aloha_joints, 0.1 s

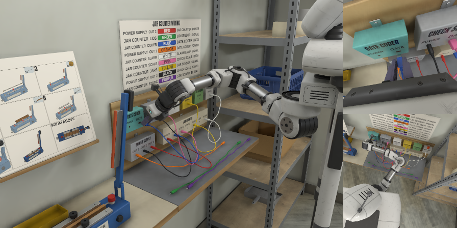R joints 37 108 -85 112 -117 85 87, 814 135 237, 70 -11 -70, -16 -99 0, 15. Torso joints 623. Base. Camera 174 1096 654, 45 -83 -32, -88 -47 -1
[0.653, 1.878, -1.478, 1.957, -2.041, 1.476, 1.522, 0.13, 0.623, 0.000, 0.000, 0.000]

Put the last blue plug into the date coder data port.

[0.643, 1.876, -1.485, 1.927, -2.045, 1.471, 1.510, 0.00, 0.623, 0.000, 0.000, 0.000]
